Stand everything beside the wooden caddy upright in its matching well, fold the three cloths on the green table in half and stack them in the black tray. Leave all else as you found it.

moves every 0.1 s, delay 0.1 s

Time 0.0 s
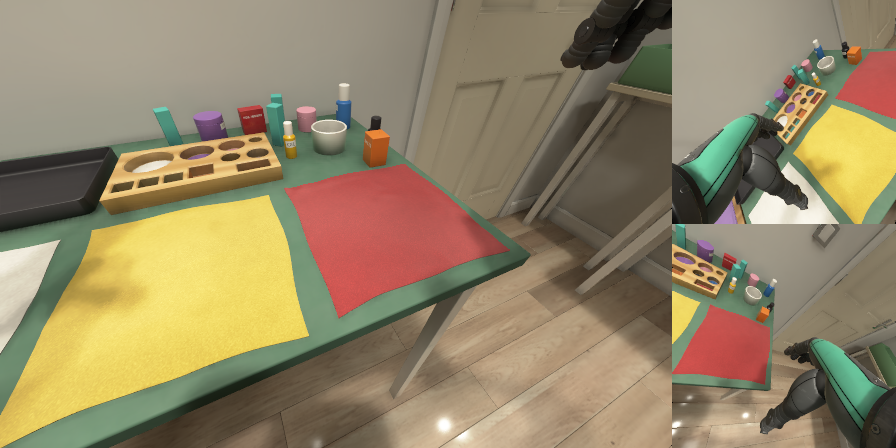C542 R543507287499600500499500600096t515488623i521606624m504606625r487607622l472604602e609511251 L433502282500600501502501400096t515512623i521394624m504394625r487393622l472396602e377513236 E499515

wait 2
L500501500
R500501500e502497496 Le498497495
Re504495493 Le497494491
Re505492491 Le496491488
Re505493490 L500501499e495492488
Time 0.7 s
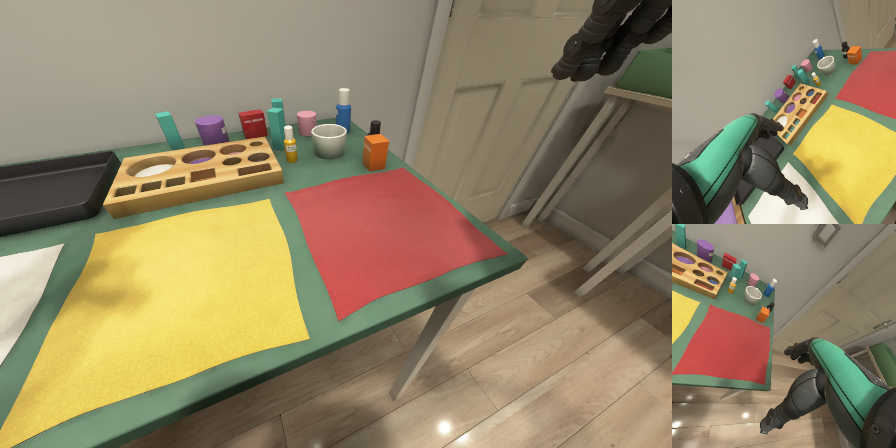C542 R545507290499600500499500600096t515488623i521606624m504606625r487607622l472604602e612510252 L435502286500600501501501400096t515512623i521394624m504394625r487393622l472396602e378512236 E499515

Re506490488 Le495490485
R500502500e506489487 L500502500e495489484
Re506488486 Le495488483
Re506486486 Le495485482
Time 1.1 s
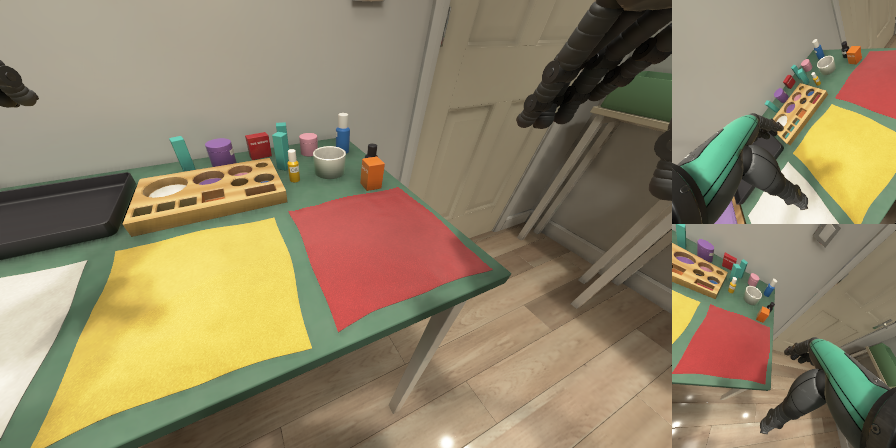C539 R546516293500600500499500600096t515488623i521606624m504606625r487607622l472604602e615514252 L436511288500600500502500400096t515512623i521394624m504394625r487393622l472396602e378517235 E499515

Re506486485 Le495485481
Re505487486 Le496485483
Re505487487 Le496486484
Re504487488 Le496485485
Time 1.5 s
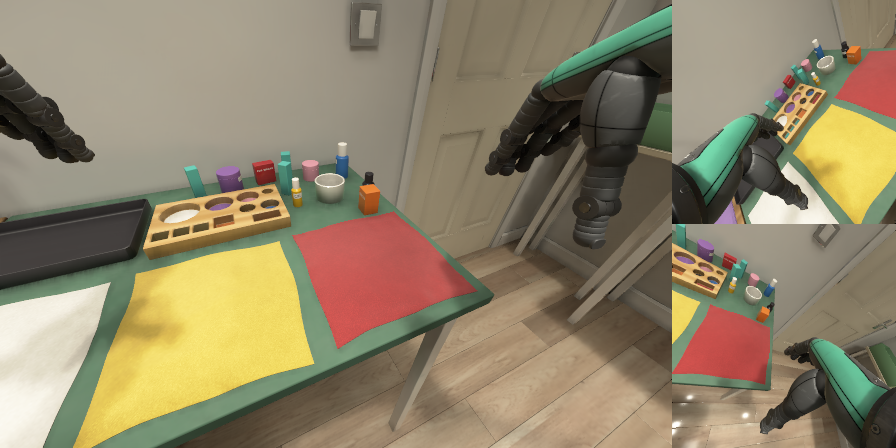C537 R544525300500600500498500600096t515488623i521606624m504606625r487607622l472604602e616519253 L435520294500600501502501400096t515512623i521394624m504394625r487393622l472396602e375521233 E499515

Re505484486 Le497482483
Re505482485 L499500499e497481482
Re504484486 Le497483484
Re503484487 Le498482485
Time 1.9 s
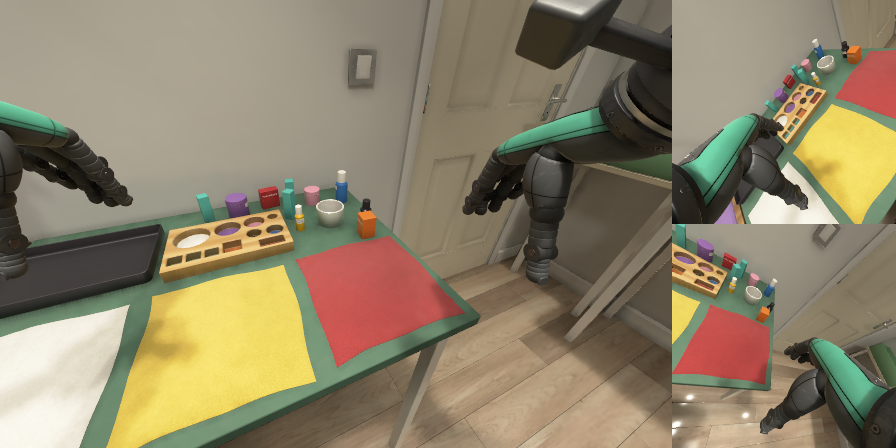C534 R543536306500600500499500600096t515488623i521606624m504606625r487607622l472604602e616523253 L433531301500600501501501400096t515512623i521394624m504394625r487393622l472396602e372525234 E499515

R499500500e503481486 Le498479484
Re503479485 L500500499e498476483
Re503478486 Le498476484
Re503479487 Le499477486
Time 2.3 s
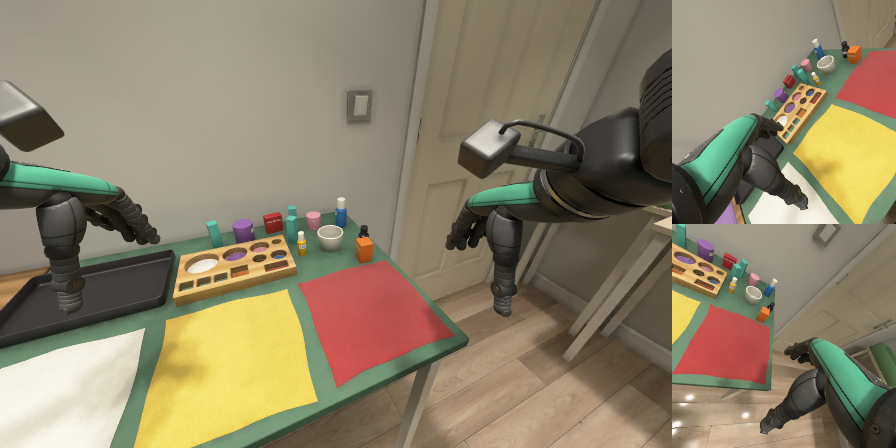C530 R542550309500600500499500600096t515488623i521606624m504606625r487607622l472604602e617528250 L433545304500600500501500400096t515512623i521394624m504394625r487393622l472396602e371528229 E499515

R500499500500500501500e502481488 Le499478488
Re502481489 L500500500e499478489
Re501481490 Le500478490
Re501482492 Le500480491
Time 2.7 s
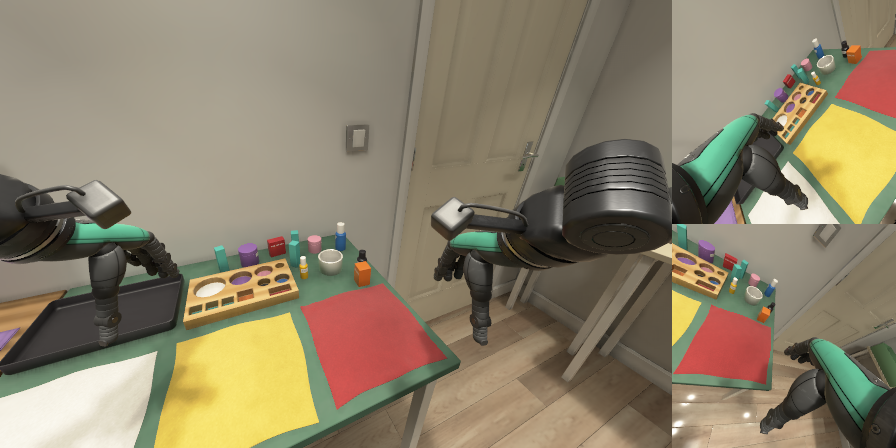C527 R546563314499600500499500600096t515488623i521606624m504606625r487607622l472604602e621534252 L436558309500600500501500400096t515512623i521394624m504394625r487393622l472396602e374534231 E499515

Re500484493 L500499499e500483493
Re500488495 Le500487495
R500498500e500490496 Le500489496
Re500493497
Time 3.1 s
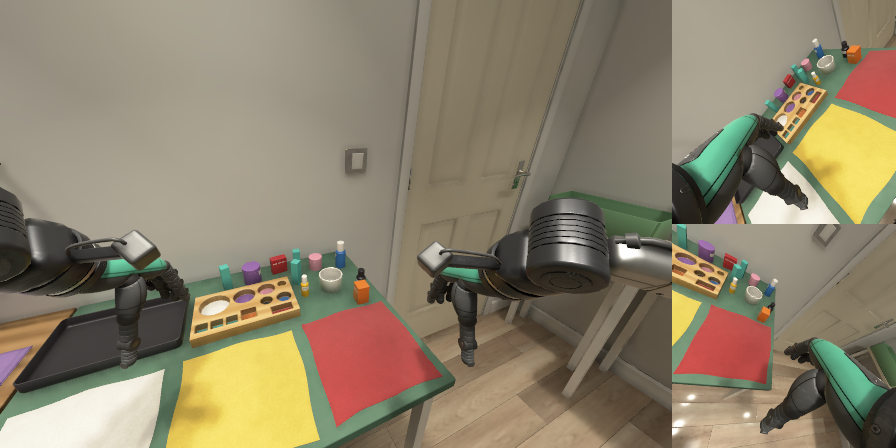C524 R545575322499600500499500600096t515488623i521606624m504606625r487607622l472604602e620540257 L435570317501600500501500400096t515512623i521394624m504394625r487393622l472396602e373539237 E499515

L500498500
hold
L500499499500500501500
hold
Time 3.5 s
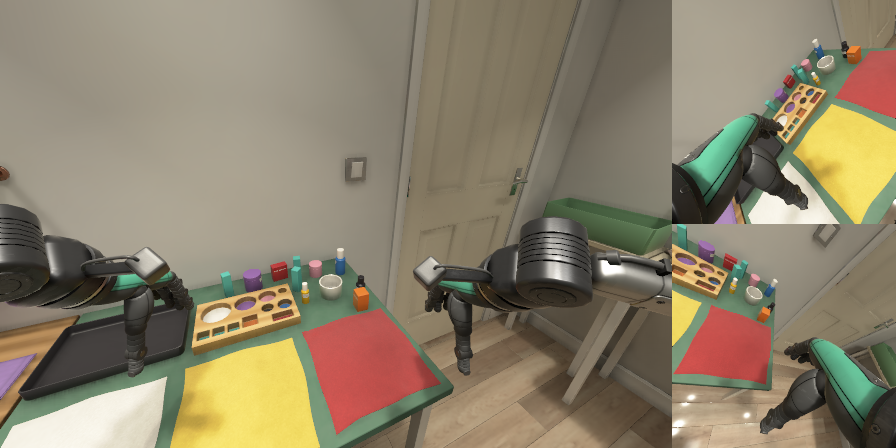C523 R544578322499600500499500600096t515488623i521606624m504606625r487607622l472604602e618541256 L434573318501600500501500400096t515512623i521394624m504394625r487393622l472396602e371540236 E499515

L500499500
hold
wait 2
B501500501
B505499506
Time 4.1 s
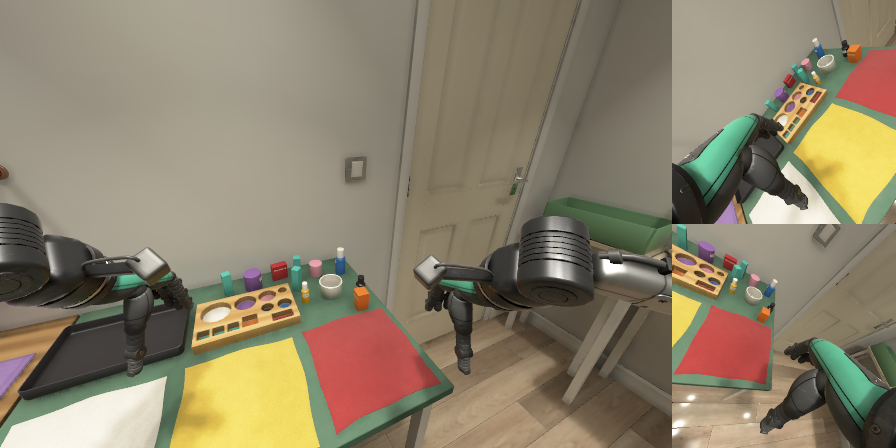C523 R543581327499600500499500600096t515488623i521606624m504606625r487607622l472604602e618544262 L433576322500600501501501400096t515512623i521394624m504394625r487393622l472396602e371543241 E499515

B511498513
B519497521
B526497528
B532497535
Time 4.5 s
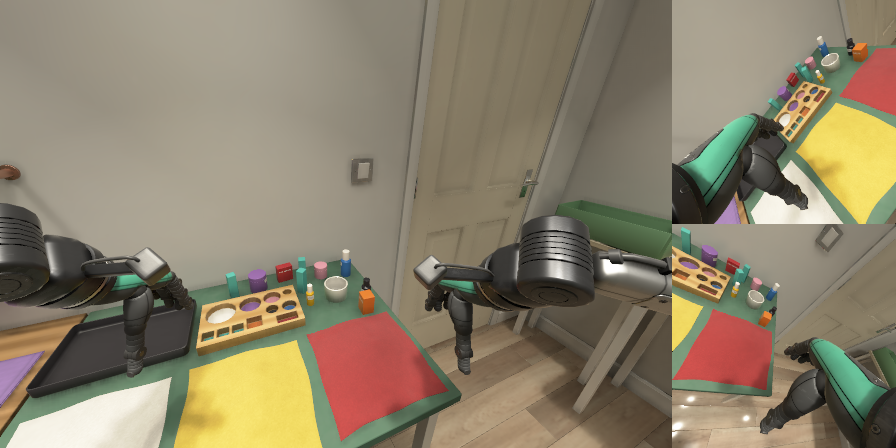C523 R545577327499600500497500600096t515488623i521606624m504606625r487607622l472604602e620540266 L435572320500600501503501400096t515512623i521394624m504394625r487393622l472396602e374539239 E499515

B536496540
B540496545
B543495548
B544495549
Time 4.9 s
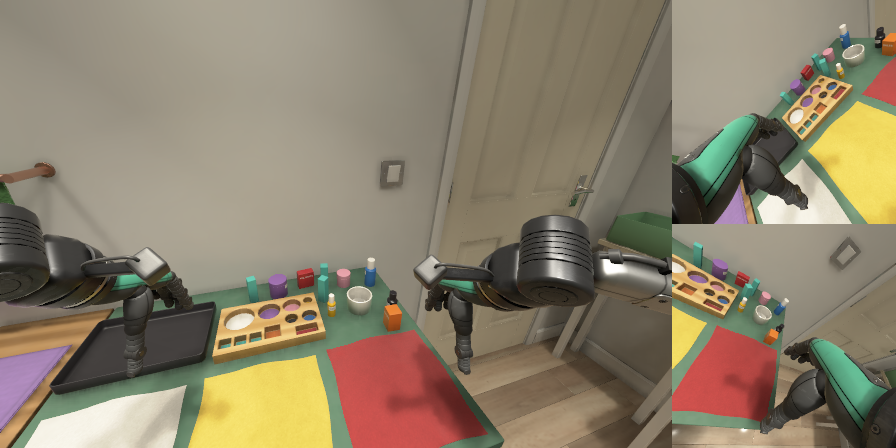C523 R541577329499600500496500600096t515488623i521606624m504606625r487607622l472604602e617541270 L432573321500600501504501400096t515512623i521394624m504394625r487393622l472396602e372540238 E499515

B544495548
L500499500 B542496547
B539496544
B535496540
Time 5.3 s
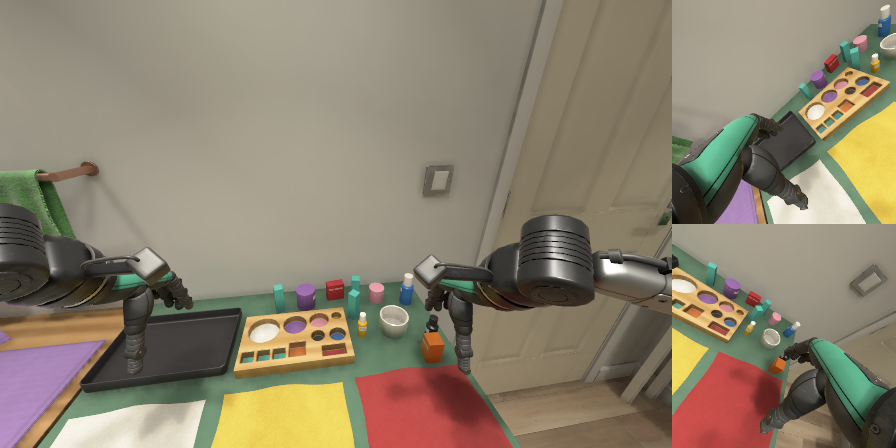C523 R541577325499600500497500600096t515488623i521606624m504606625r487607622l472604602e617540261 L432572318500600500503500400096t515512623i521394624m504394625r487393622l472396602e371539235 E499515

B531496534
B525497527
B518498519
B510499511
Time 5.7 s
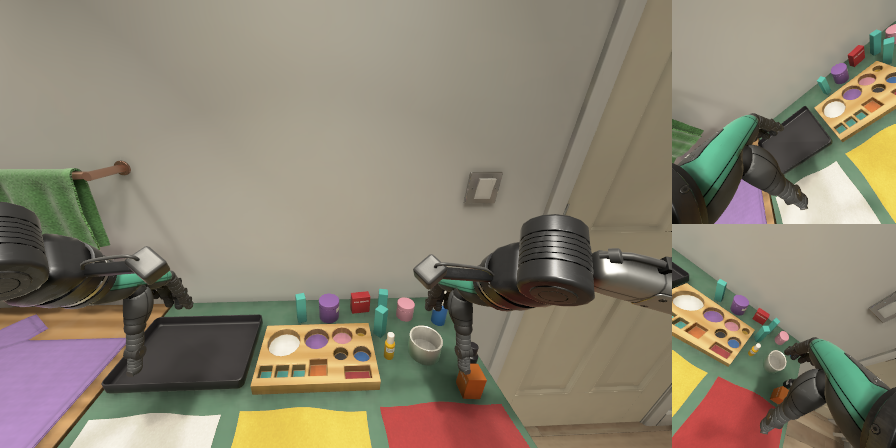C523 R544578326499600500498500600096t515488623i521606624m504606625r487607622l472604602e619541262 L434573320500600500503500400096t515512623i521394624m504394625r487393622l472396602e372540237 E499515

hold
hold
hold
hold
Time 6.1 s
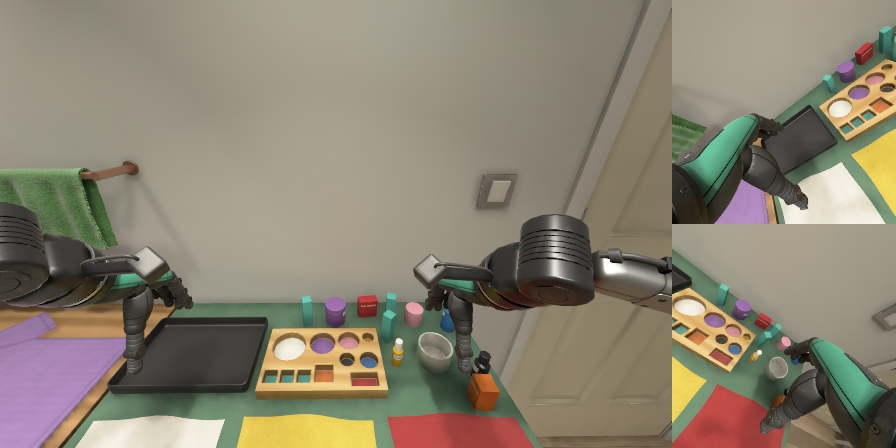C523 R548577329499600500498500600096t515488623i521606624m504606625r487607622l472604602e623540264 L438572324500600501502501400096t515512623i521394624m504394625r487393622l472396602e376539242 E499515

hold
hold
hold
hold
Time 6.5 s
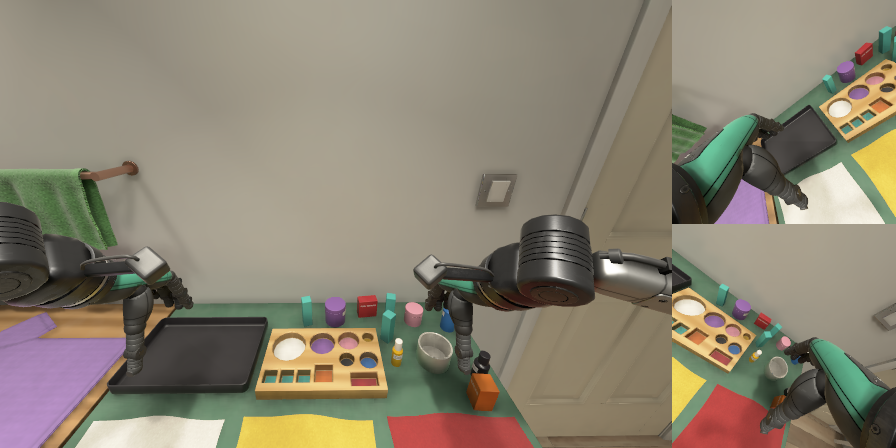C523 R548577330499600500498500600096t515488623i521606624m504606625r487607622l472604602e623540264 L438572324500600500502500400096t515512623i521394624m504394625r487393622l472396602e376539242 E499515

E499507
E494529
E488558
E484579
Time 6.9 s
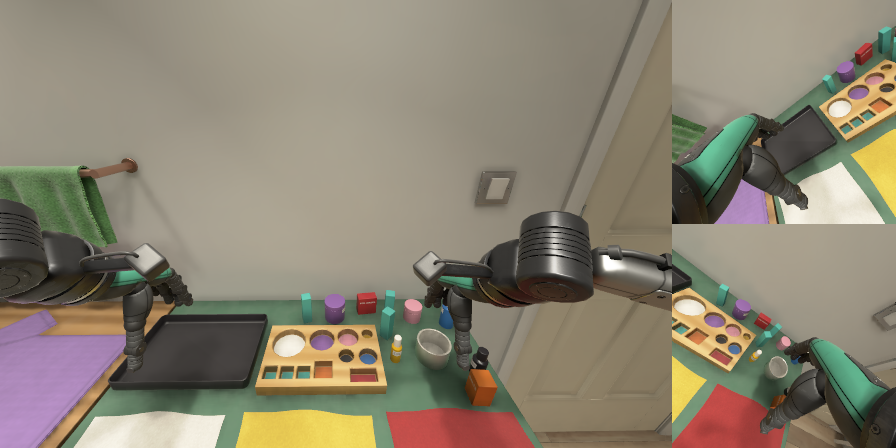C524 R548577330499600500498500600096t515488623i521606624m504606625r487607622l472604602e623540265 L438571324500600501502501400096t515512623i521394624m504394625r487393622l472396602e376539242 E499518

E484579
E489557
hold
hold
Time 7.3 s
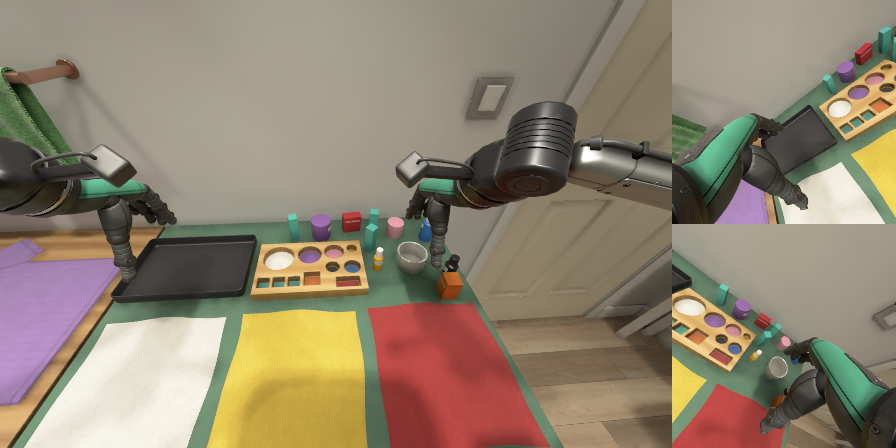C540 R538573328499600500494500600096t515488623i521606624m504606625r487607622l472604602e616536267 L429568318500600501506501400096t515512623i521394624m504394625r487393622l472396602e370535234 E495534

hold
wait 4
Rr500499500
Ri501500500m501500500r500480501l501492504
Ri502500500m502500500r501448487l503463506
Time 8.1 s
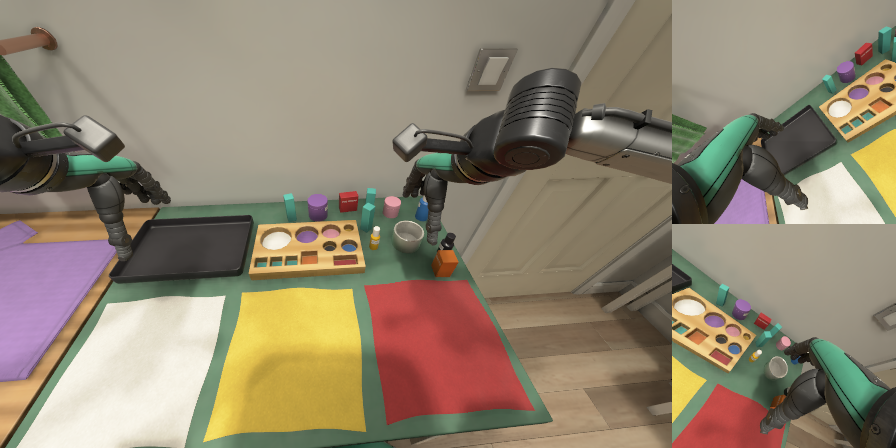C544 R538568327499600500491500600096t515488623i521606624m504606625r487606622l472604602e618532268 L429563314500600501509501400096t515512623i521394624m504394625r487393622l472396602e373531228 E495536

Ri502500500r502437457l507439486
Rr502458447l506447460
Rr502486461l505473456
Rr501499487l501496474
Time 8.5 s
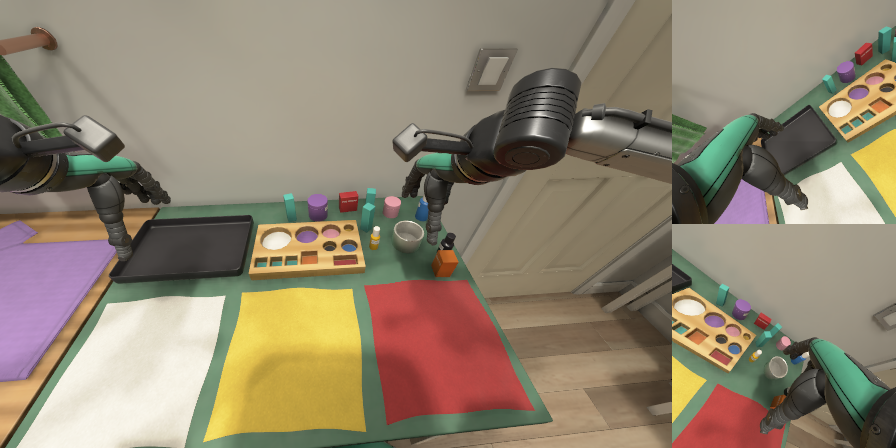C544 R538568327499600500491500600096t515488623i523606624m506606625r489540583l478543590e618532268 L429563314500600501509501400096t515512623i521394624m504394625r487393622l472396602e373531228 E495536

Rr500500498l500500491
R500500500r500500498
R501501502r500501497l500500498 L498500498
R502503505r500500498l500500498 L495500496
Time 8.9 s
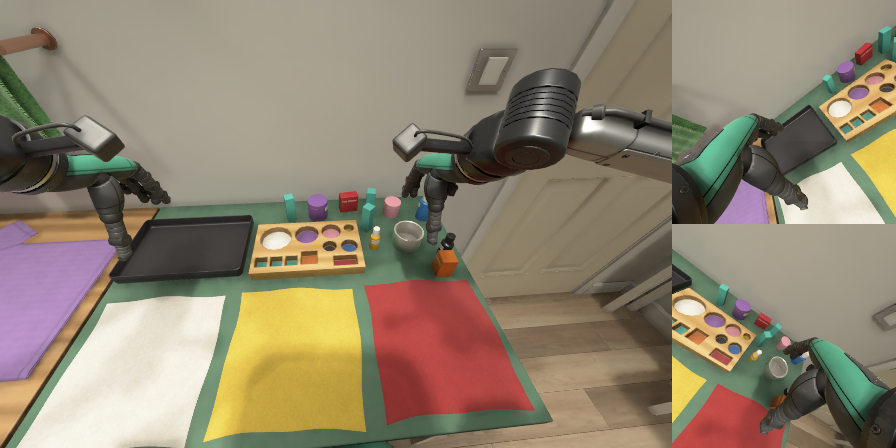C544 R538568327499600500491500600096t515488623i523606624m506606625r490540569l479538563e618532268 L429563314500600501509501400096t515512623i521394624m504394625r487393622l472396602e373531228 E495536

R504506511r500500499 L490500492
R505509516r500500499l500500498 L484501488
R508513523 L478501483
R510516528 L473502479
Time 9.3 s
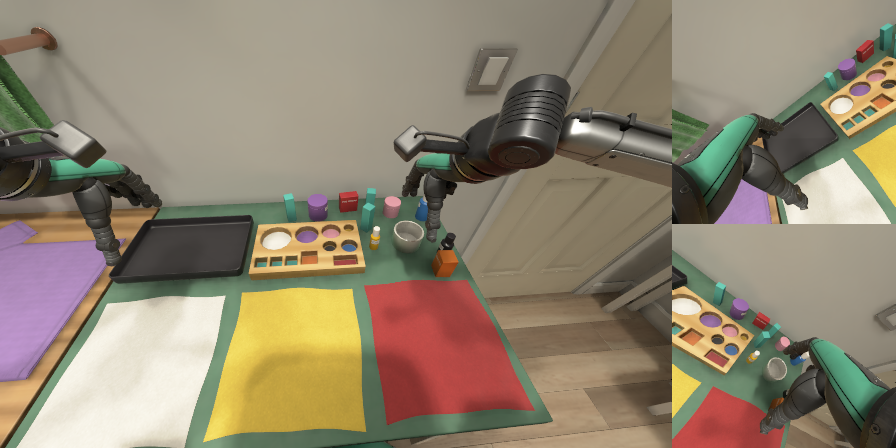C544 R540571331499600500491500600096t515488623i523606624m506606625r490540567l479538561e618533268 L426564311500600501509501400096t515512623i521394624m504394625r487393622l472396602e373531223 E495536

R512518532 L469502477
R512520534 L467502475
R512521535 L466502474
R512523534 L465502474e512507457
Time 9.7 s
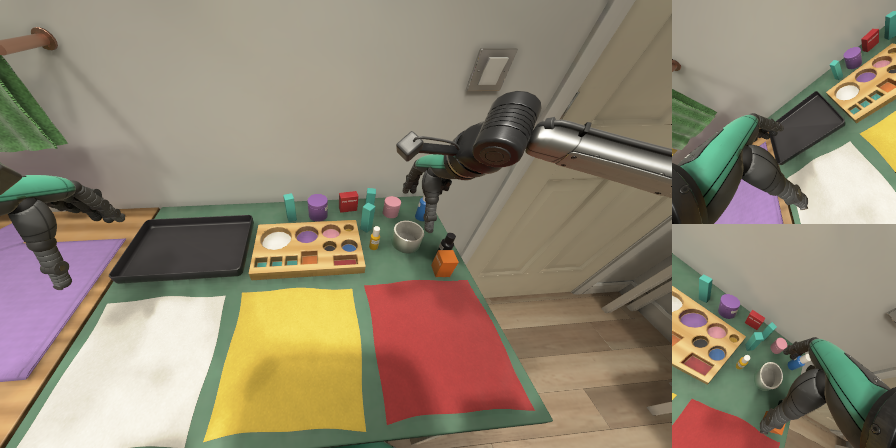C544 R545579345499600499491501600096t515488623i523606624m506606625r490540566l478539560e615536271 L412565301500600501509501400096t515512623i521394624m504394625r487393622l472396602e375533200 E495536

R511527530 L466502474499500500500
R509533524e494507507 L466502474
R506535517 L468502475
R503534510 L470502478
